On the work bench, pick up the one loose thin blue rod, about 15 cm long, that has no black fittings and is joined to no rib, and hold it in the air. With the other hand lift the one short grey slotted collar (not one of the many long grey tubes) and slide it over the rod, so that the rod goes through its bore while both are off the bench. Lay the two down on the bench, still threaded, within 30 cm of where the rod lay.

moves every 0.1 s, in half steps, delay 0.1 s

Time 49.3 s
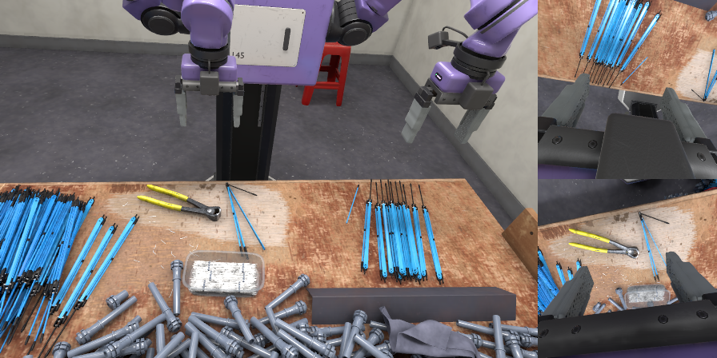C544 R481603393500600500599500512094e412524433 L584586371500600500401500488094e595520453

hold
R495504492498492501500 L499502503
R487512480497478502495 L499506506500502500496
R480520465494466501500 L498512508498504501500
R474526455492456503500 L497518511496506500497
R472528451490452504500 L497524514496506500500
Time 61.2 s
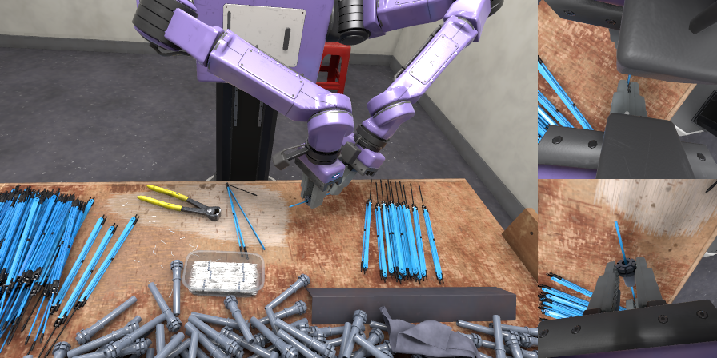C544 R539637376505600503447500585024e461558404 L551638384463590477447500585002e619544450

R498560501 L500560500e492522472
R499576498 L500576500e489528464
R500576500 L500574500e490528466
R500564500 L498564501
R500548500 L498548501
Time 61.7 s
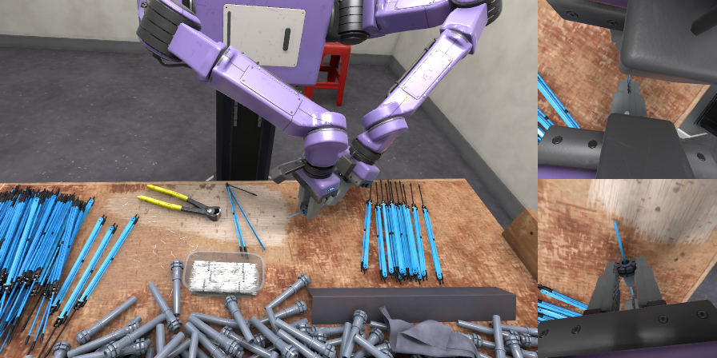C544 R538648376504600503447500585024e463563403 L551648384463590478447499585002e617548445

R500532500 L498534501
R500520500
R500510500
hold
hold
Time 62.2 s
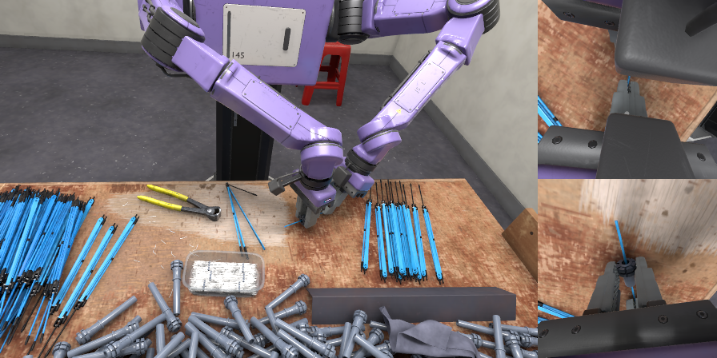C544 R538655376504600503447500585024e464567403 L551655384463590477447500585002e615550442

hold
R500500500500500500514 L500500500500500500514
hold
hold
hold
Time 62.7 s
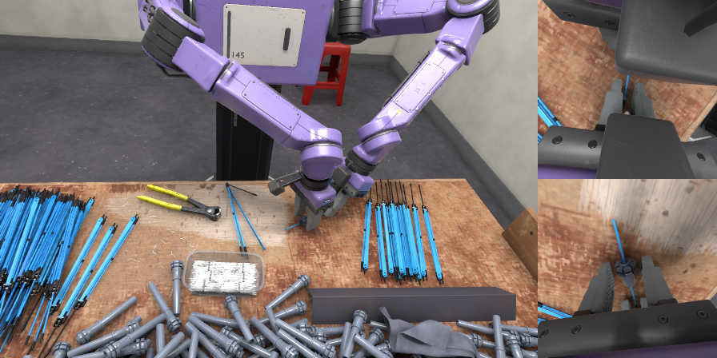C544 R538655376504600503447500585038e464567403 L551655384463590477447500585016e615550442

R498492501 L501492502
R497478499 L504478502
R492458495500500500503 L508460505500500500503
R489442493 L513442509
R481426488500500500510e471464499 L517426513500500500518
R471412483 L528412518
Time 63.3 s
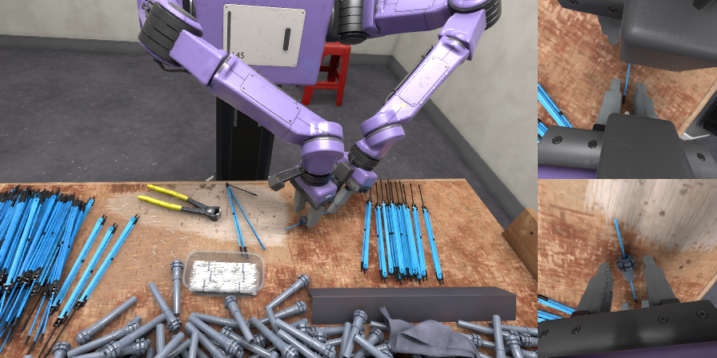C544 R538650376505600502447500585041e463564403 L552650385463590477447500585019e617548445

R466406479500500500508 L533406522500500500516
R461404475 L538406526e542494587
R463416478501500502503 L534416524500502500507
R471434483 L529434520
R481456488 L519456512
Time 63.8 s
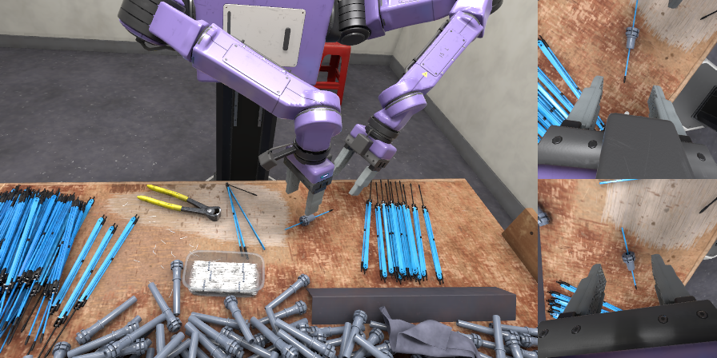C544 R531633372505600502447501585060e455555404 L558633389463590477447500585060e625545460

R489474493
L504490502
hold
hold
R500500500
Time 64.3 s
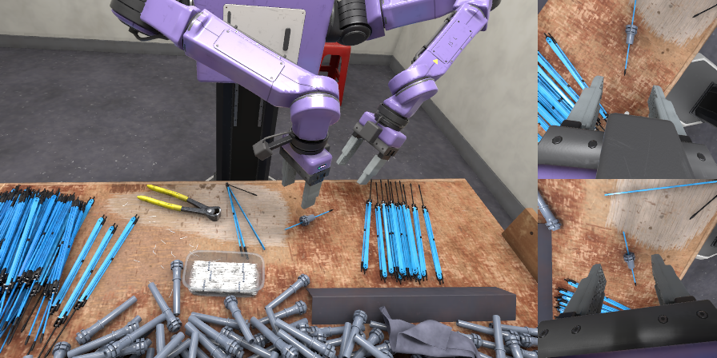C544 R529627370504600503447500585060e453552404 L561628390463590477448500585060e627545465

hold
hold
hold
hold
hold
